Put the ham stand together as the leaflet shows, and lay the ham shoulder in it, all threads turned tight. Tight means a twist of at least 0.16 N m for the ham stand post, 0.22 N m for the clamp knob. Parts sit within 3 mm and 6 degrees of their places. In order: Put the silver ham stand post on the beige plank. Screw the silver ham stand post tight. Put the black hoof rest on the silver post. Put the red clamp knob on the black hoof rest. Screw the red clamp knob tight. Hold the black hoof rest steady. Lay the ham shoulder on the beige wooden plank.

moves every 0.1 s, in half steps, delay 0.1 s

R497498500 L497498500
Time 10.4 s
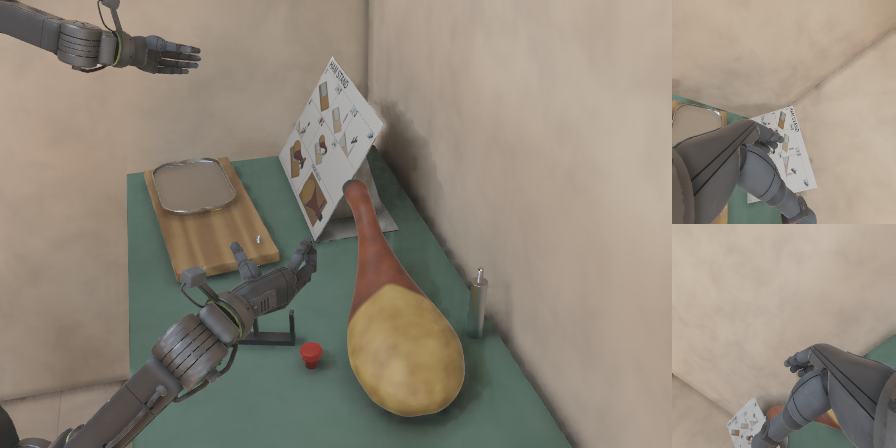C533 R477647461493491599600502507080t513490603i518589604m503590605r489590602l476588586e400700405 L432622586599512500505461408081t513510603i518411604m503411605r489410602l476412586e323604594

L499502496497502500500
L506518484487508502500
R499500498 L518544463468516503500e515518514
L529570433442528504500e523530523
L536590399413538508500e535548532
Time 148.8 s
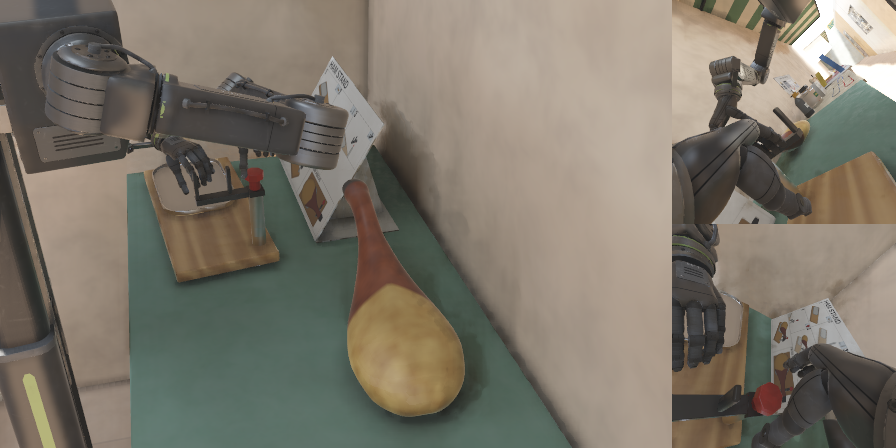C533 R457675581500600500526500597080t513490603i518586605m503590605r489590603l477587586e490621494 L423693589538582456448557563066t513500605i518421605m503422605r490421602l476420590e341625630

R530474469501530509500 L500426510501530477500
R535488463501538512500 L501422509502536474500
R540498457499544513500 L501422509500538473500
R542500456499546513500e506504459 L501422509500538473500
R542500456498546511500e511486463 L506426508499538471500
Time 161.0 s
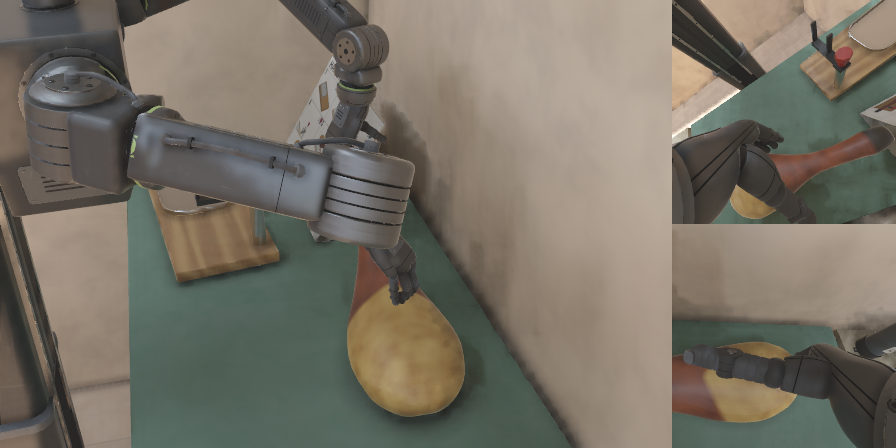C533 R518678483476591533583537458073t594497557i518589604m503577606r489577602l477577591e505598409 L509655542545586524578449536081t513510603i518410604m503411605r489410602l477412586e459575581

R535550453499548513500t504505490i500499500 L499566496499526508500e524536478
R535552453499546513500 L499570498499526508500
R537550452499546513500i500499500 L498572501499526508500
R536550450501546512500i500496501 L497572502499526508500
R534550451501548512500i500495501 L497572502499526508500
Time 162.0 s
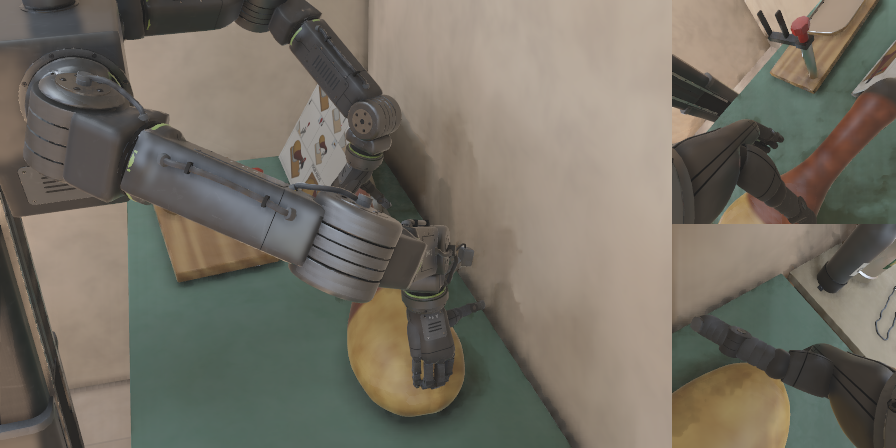C533 R533699464486587547532549419063t601504542i518582606m503576606r489577602l476578590e502610406 L510683540539592507592461506081t513510603i518410604m503411605r489410602l477412586e466593572

R508512487i500497500
hold
L497500500
hold
hold
hold
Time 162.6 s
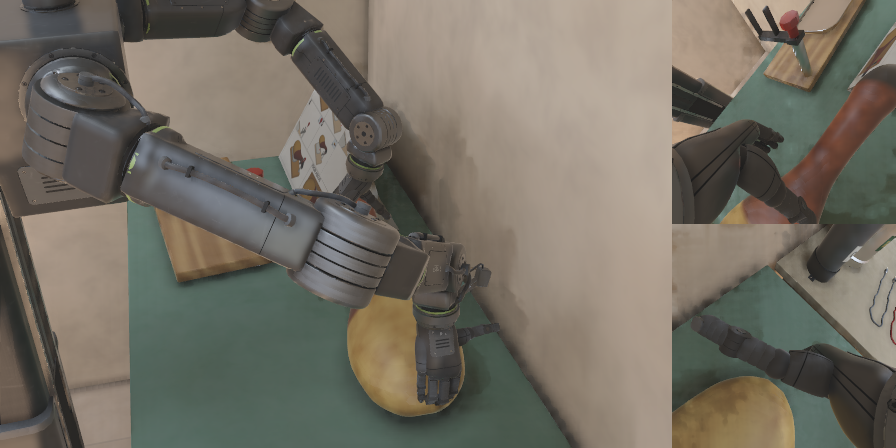C533 R537703460490587548518549415060t601504542i518577606m503576606r489577602l476578590e501612406 L510688540538592505593462501081t513510603i518410604m503411605r489410602l477412586e467597571

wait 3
R498498501
hold
hold
R498510501 L501508502t500496501i500505501m500505500r500505500l500503502
R497522502 L506518501t500492502m500503500e505512489
R497538502 L511530502t500499500i500501500m500502500r500501500l500501501e507522483
R497550502501500502500 L516540501t500499500i500501500m500501500r500501500l500501501e510528473
R497554502 L517546503
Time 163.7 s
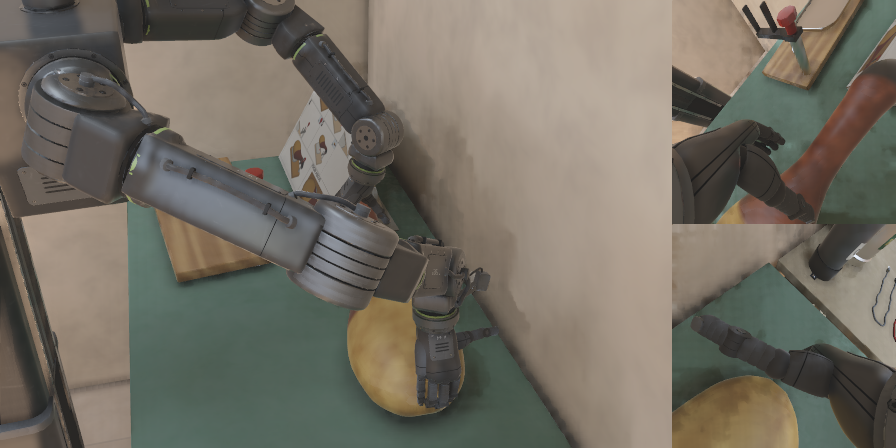C533 R537706460490587548519550415060t601504542i518577606m503576606r489577602l476578590e501614408 L511691541538592505593462501078t513505605i518415605m503414605r490414602l477415587e467598569

R496552508 L518548502
R495546513 L517550503m500501500
R494540519 L517548503
R494530519 L514540502
R493520515 L510530500
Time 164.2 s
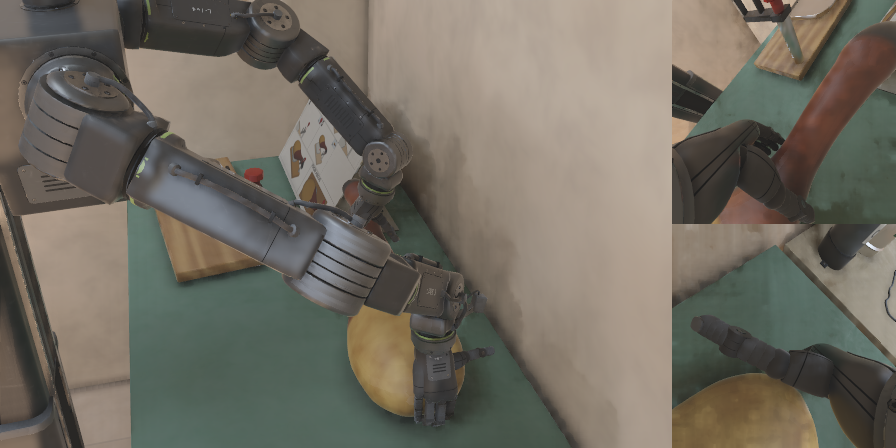C533 R536717462489586549518550415060t601504542i518577606m503576606r489577602l476578590e499621414 L515701541537593504593463501078t513506604i518416605m503415605r490415602l477415588e469607563

R496510508 L504518499
hold
hold
R498500501
hold
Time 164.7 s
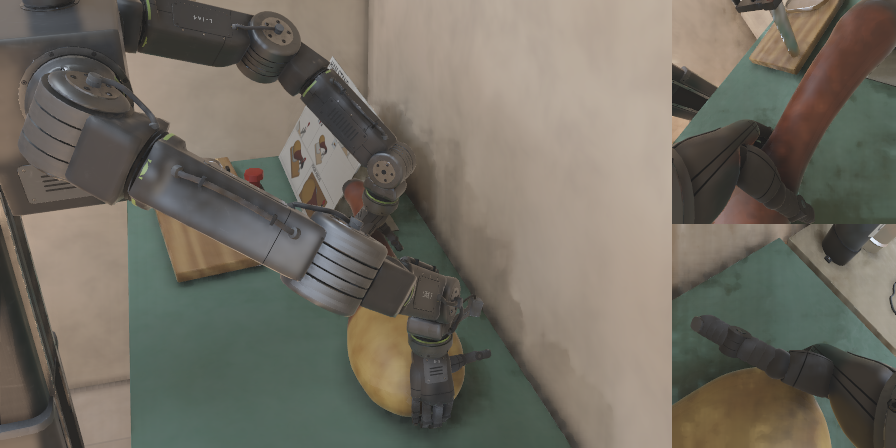C533 R536720464489587549518550415060t601504542i518577606m503576606r489577602l477578591e499623417 L517705541538593505593462501078t513506604i518416605m503415605r490415602l477415588e469611560

L498498501499500498500
hold
R497498500
hold
hold
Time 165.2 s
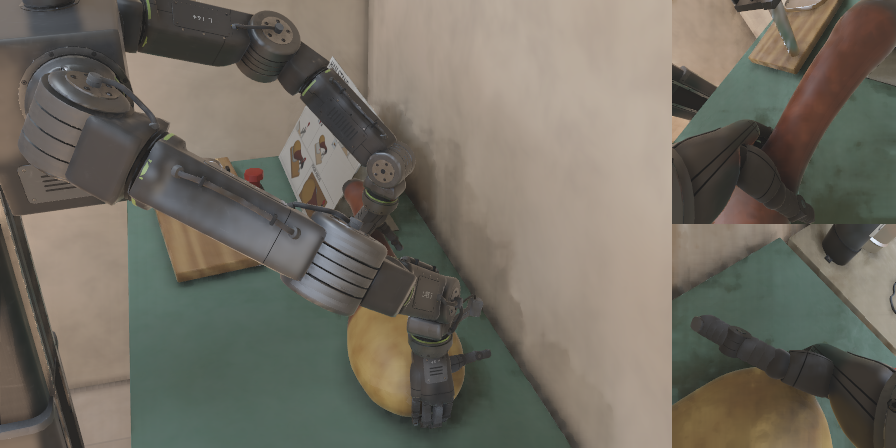C533 R536720464489587549518550415060t601504542i518577606m503576606r489577602l477577591e499624417 L517705542538592504592462501078t513506604i518416605m503415605r490415602l477415588e469611560

hold
R498498504 Lt500494500i500506500m500505500r500505500l500502501
R497500507
R495500511 Li500505500m500505500r500505500
R495500511 Lt500495500i500505500m500505500r500505500l500502501
R496498512 Lt500494500i500506500m500505500r500505500
R495498513 Lt500494500m500505500r500505500l500502501
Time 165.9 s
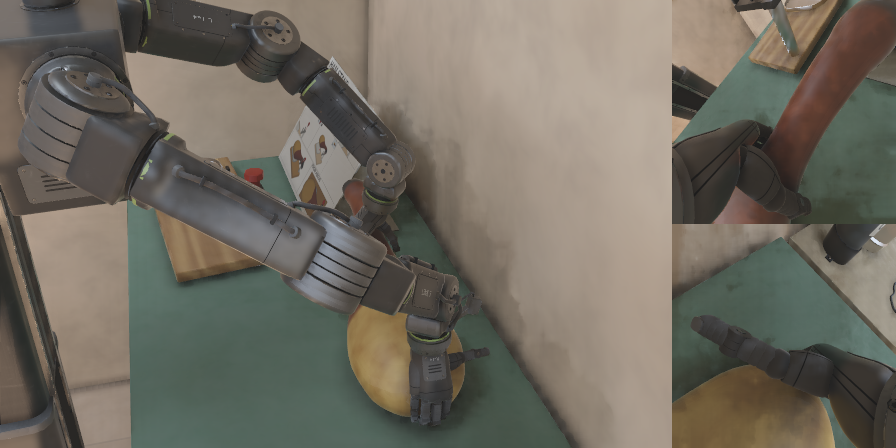C533 R535720466489587549518550415060t601504542i518577606m503576606r489577602l477577591e499624418 L517705542538592504592462501065t513499604i518422605m504421605r490421602l477418589e469611560

R495498513 Lt500494500i500505500m500505500r500499500l500503501
R494498516m500499499l498500500 Lt499500500i500506500m500501500r500499500l500503501
R494498519m500498499r500498501l498499501 Ll500503501
R493498522i499498500m500496499r501496501l498498501 Lt500494500i500502500m500502500r500501500l500505502
R493498522502502499500i499496500m500493500r501493501l498496502 Lt501479499i499508500m500506500r500502500l500509502
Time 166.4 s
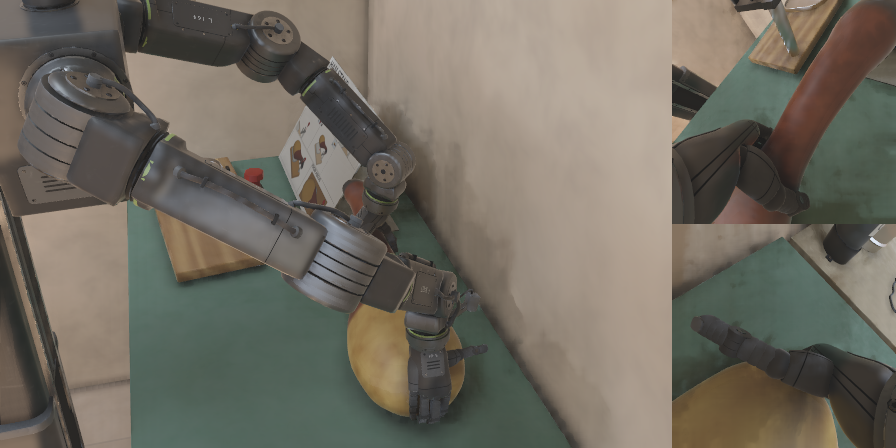C533 R535720467489587548518550415062t601504542i518578605m503579605r489579602l476579590e499624420 L517705541538592504592462501057t513496604i518430605m504424605r490421602l477421590e469611560

R493498522i498493500m500490500r501490500l499494503 Lt502466494i499515498m500509499r500504500l500505502
Ri499491500m500488500r501487500l500491503 Lt501463492i499518498m500511499r500505500
Ri499489500m501488500r500486500l500489504 Li499519497m500512498r500506500l500505502
Ri500489501m501488500r500486500l501488504 L498498497m500513498l500502501
R492496520m501488500 Lt499468492r500506500l500503501
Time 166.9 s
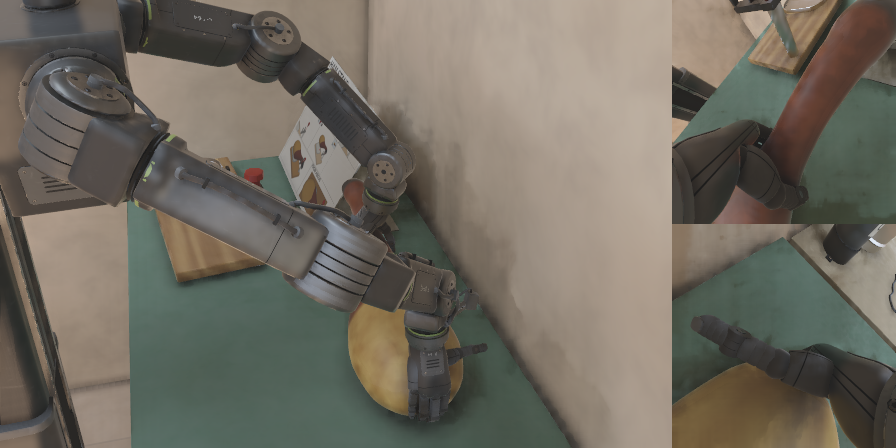C533 R535721468489587548518549415061t601504542i517577605m503578605r490578602l475578591e499624420 L517705542538592504593462500050t515490604i518431605m504425605r490422602l477421590e469611560

Ri500492502l500491503 Lr500506500
Ri500495501m500491500l499496502
Ri499497501m499493499r500492499l498500500
Ri499499500m499494499r501493499l497502500 Lt497468492l499502501
Ri499500499m499495499r501494499l496504499
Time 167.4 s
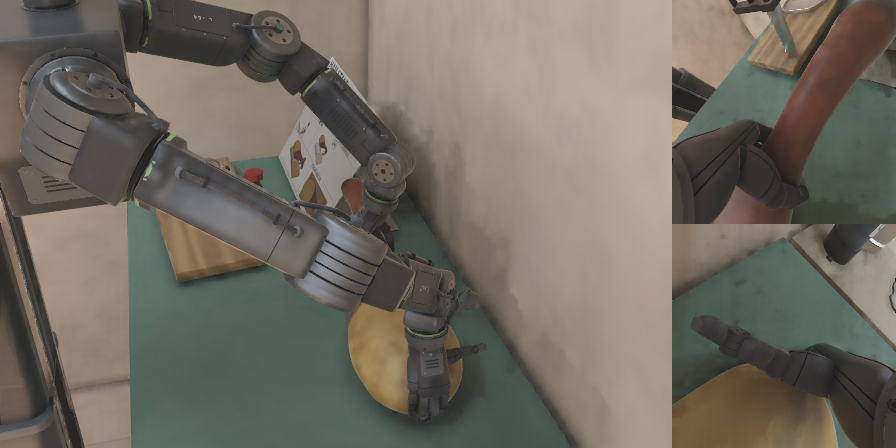C533 R535721468489587548519549415058t601504542i518574606m504575606r489575602l475575592e499624420 L517705542538592504593462500049t516490604i519431605m504425605r490423602l478421590e469611561

Ri499503498m499494498r501494499l496504499
Ri499503498
Ri500499499m500490499r500490500l500501500
R495492511i500495500m501488500r500488501l503498501 L500494493t496468492r500507500l500503501
R494484509i501492502m501489501r500489501l505498501 L500486493
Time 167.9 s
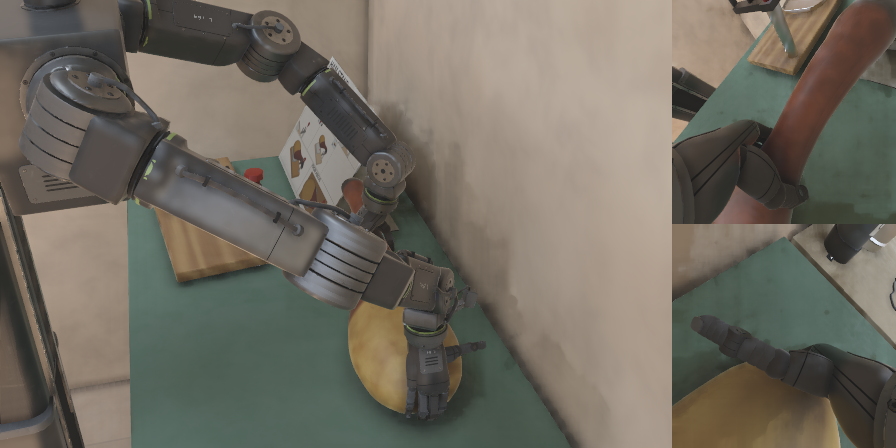C533 R535721470490587548518549415063t601504542i517580604m503580604r490580601l470580590e499625421 L517705542538592504592462500049t516490604i519431605m504426605r490423602l477421590e469611561

R495474511i501493502m501490501r500489502l506496502 L500476493
R495462511i501494502m501490501l506494502e513476494 L499464491t496468492l500506502
R495454511i500493502m500488500r500487501l504492503 L499454491t500467491m499512498r500505500l499506502
R494450509i499491502m499486499l501493503 L495450489
R491458509i497487501r499486500l500492503 L494458487
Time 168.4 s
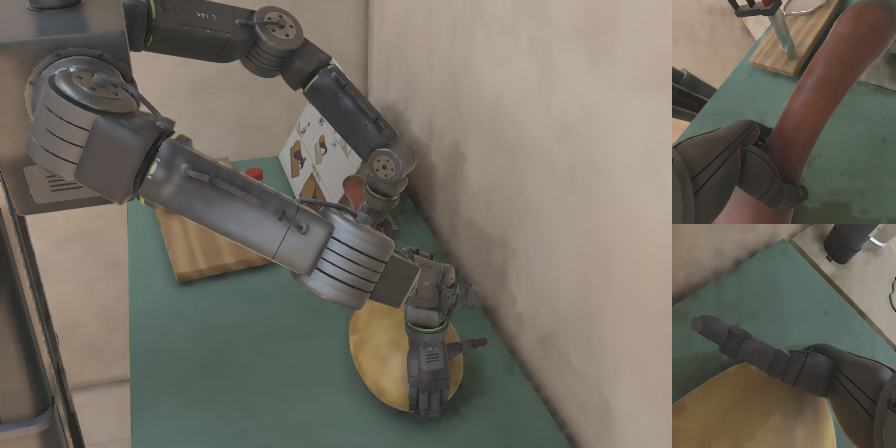C533 R535718470490586549518550415064t601504542i519580605m505581606r490581603l476579590e500622418 L518703543538592504593462500050t516490604i519430605m504425605r490422602l478422590e469609563

Ri496488501l500492503
R495478511i496491500 L498478487499498498500
Ri496493500l500493502
Ri497496500r500489500l500494502 L499484488
Ri498497499r501490500l500496502
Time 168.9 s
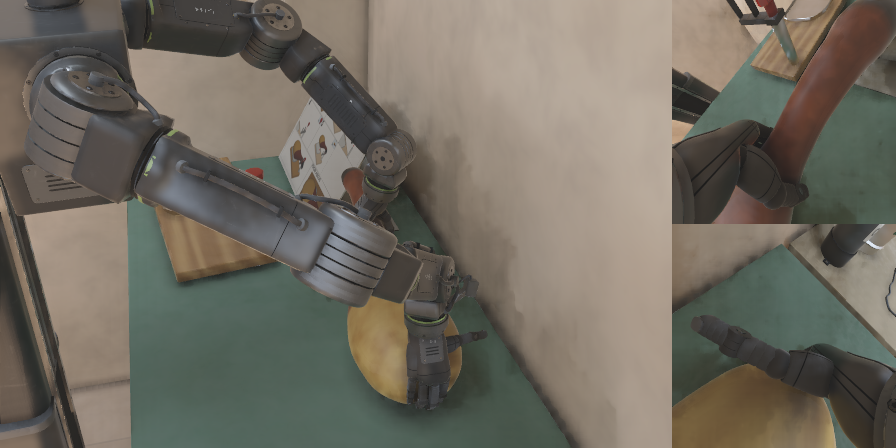C533 R535715469490586549518551416062t601504542i517578606m503579606r489579603l473576591e500620417 L517700543538592505593462499049t517489604i519430605m504424605r490422602l478422590e469606564

R494480512498500501500i500498499r502491499l499498501 L495482486e507492495
R497478510498498501500i502497500r503492499l499499500 L488478484499492498500e506486498
R503474508498492501500i503494500r503492499l499501500 L482474478499488498500e504480502
R509468506498486501500i503490501l500501500 L470468472497480500500
R512464504497480500500i502487501r501489500l500501500 L461466466497476500500
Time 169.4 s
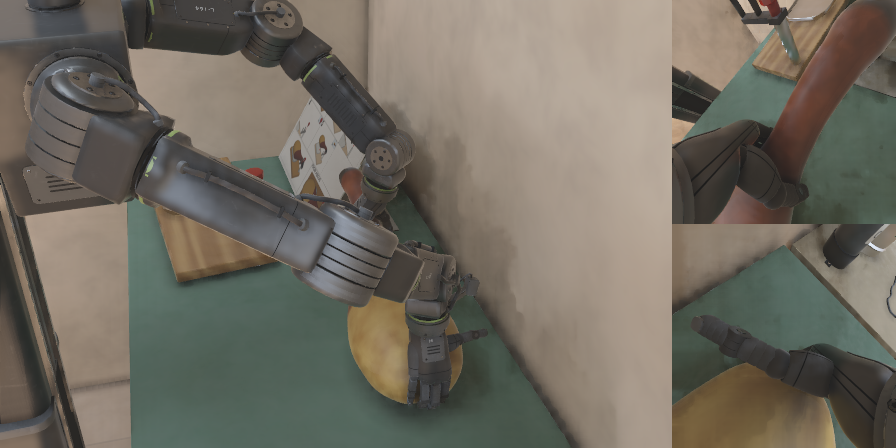C533 R535714470488586549520551416064t601504542i518580605m503580606r490581602l472578591e500620417 L516699542538592506593462501049t517489604i519430605m504424605r490422602l478422590e469605564

R512462504499478498500r500487500l502500500 L455462461499472498500
R512460504499476498500i499487501r499486500l502498501 L454460459499470498500
R513460505500474500500i497486501l503496501 L453460457499470498500
R513460508498474501500i496486500l502495502 L456462458497470500500
R511460509497472500500i495486500r500487500l502494502 L457462457497470500500e498472511
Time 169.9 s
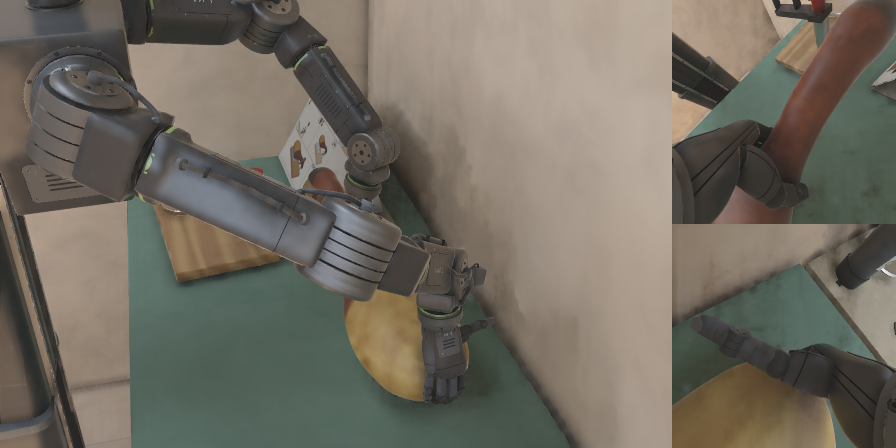C533 R539710468480586547534551421063t601504542i519579605m504581606r490581602l473578590e501617416 L507695537536592512591462517049t517489604i519430605m504424605r490422602l478422590e467600569

R510460510497474500500i496486500l501494502 L458462454497470500500
R511458512499474498500l500493502 L459460453499470498500
R509458513499474498500i498486500 L460460450499470498500
R506458513499474498500i499486500 L460460450498470497500
R505460514497474500500i500486501l501495502e509480516 L461462449496470498500
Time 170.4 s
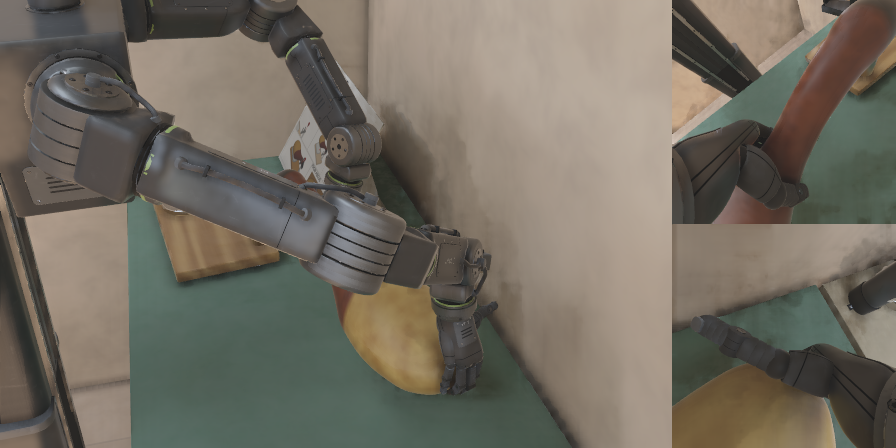C533 R543705468471586542549551429063t601504542i516579605m503580606r489580603l472576591e503615415 L498690529533592519586462534049t517489604i519430605m504424605r490422602l478421590e467596571

R506460515498474501500i501487501l502495502e510476517 L463460448496470498500
R504460517497474500500i502487501 L465460447497468500500
R503460518497474500500i502486501l503496501 L466460445499468498500
R502458516499474498500i501486500l502497501 L466462445499468498500e511476485
R500460517499474498500i499486500 L469462446498470497500
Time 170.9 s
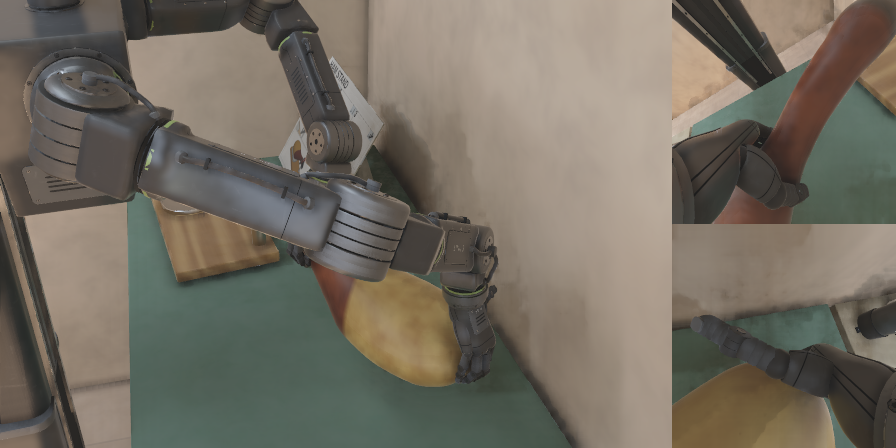C533 R545700469463586535562551440063t601504542i519578605m504580606r490580603l473576591e504611416 L490685520529592525578462550049t517489604i519429605m504424605r490422602l478421590e467593571

R498460518499474498500i498486500l501496502 L471462445498470497500
R498460518497474500500i497486500l500495502 L472462444498470497500
R497460520497474500500i497486500 L474460442498470497500
R497460520497474500500i497486500l500495502 L474462442498468497500
R495460521499474498500i497486500l500496501 L476462441498468497500
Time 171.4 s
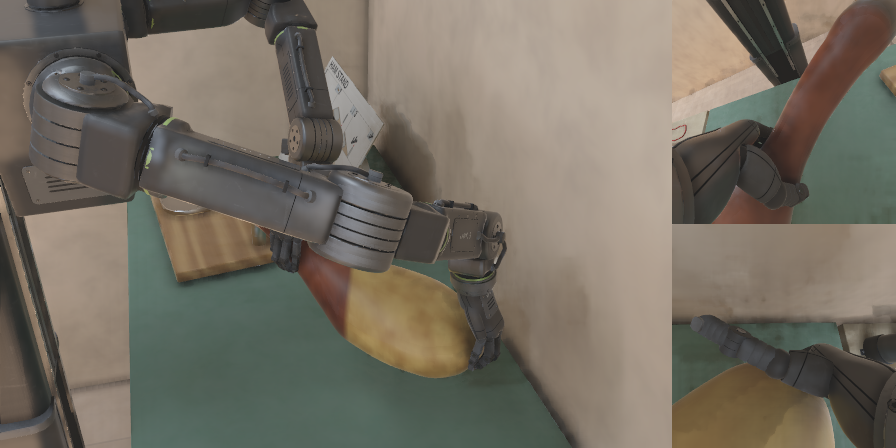C533 R547695471457586528573551454063t601504542i518578605m504580606r490580603l472576591e505609417 L483680510524592531566461564049t517489604i519429605m504424605r490422602l478421590e470589567

R492460520499474498500l500498501 L478462442499468498500
R491460519499474498500i499486500l501499501 L480462441498470497500
R489460520499474498500l502497501 L482462439498468497500
R489460520498474497500i501486501l504496501 L483462441498468497500
R488460521498474497500l504497501 L486462442498468497500e511504480
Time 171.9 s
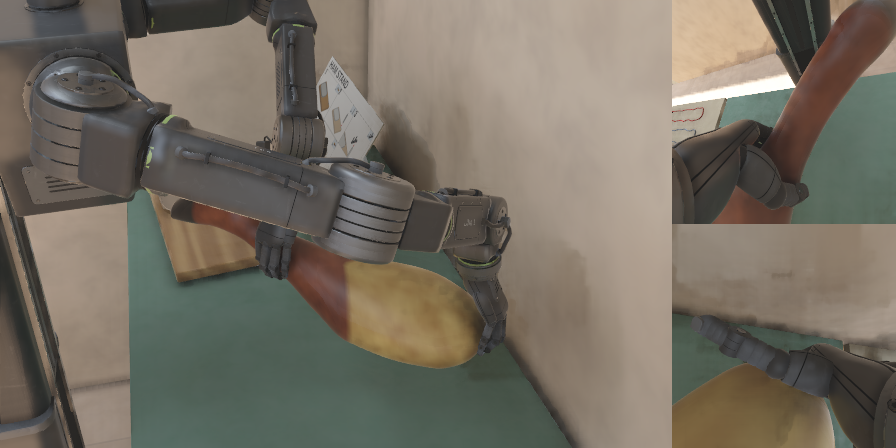C533 R548691473452586519580551470063t601504542i517579605m503580606r489580603l472577591e505607418 L477676499517592535552461576049t517489604i519429605m504424605r490422602l478421590e473587562

R485460520498474497500i501486501l503498501 L486462442498468497500e505522487
R483460522497474500500 L487462440498468497500e506528484
R483460522497474500500l501498501 L488462442498468497500
R482460520499474498500i498486500l500498501 L493464441498470497500
R479460519498476497500i497486500l499497501 L493464441498470497500
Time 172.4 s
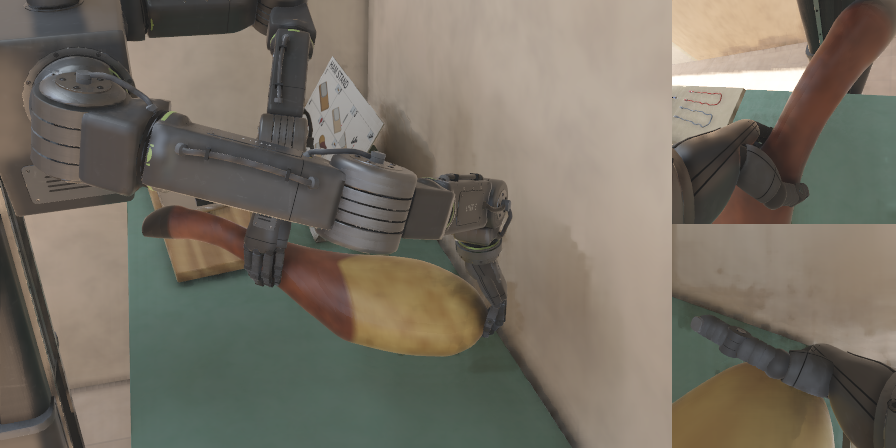C533 R547686476449586509585551486063t601504542i519579605m504580606r490580603l474577591e506605419 L473671487510592538536461585049t517489604i519429605m504424605r490422602l478421590e475590557

R479460519498476497500 L496464442499468496500
R476460522498474497500i497486500l499496501 L495462445499468496500
R475458527499474498500l500496502 L495462452498468497500
R471458532499474498500l501496502e507476517 L494460457498468497500
R468458538499474498500i500486501l502496502 L496460463498468497500
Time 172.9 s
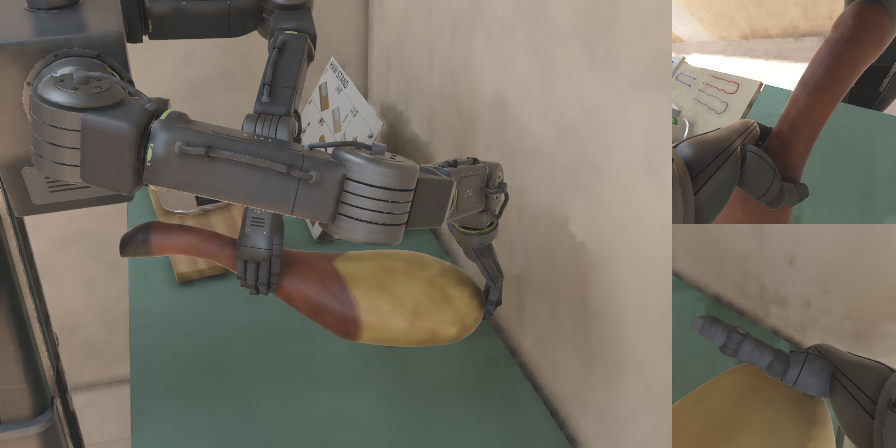C533 R545681479449586499586551503063t601504542i517579605m503580606r489581603l471577591e507602420 L470666476503592539519461590049t517489604i519429605m504424605r490421602l478421590e477590548

R466456541498474497500l503496502 L495460469499468496500
R464456543498474497500i501486501l504496502 L496460471500468497500
R461456542498474497500i501486501l504496501 L496458471500468497500
R460456541498476497500 L499458471499468496500
R462456539499476496500l503495502 L502458472499468496500
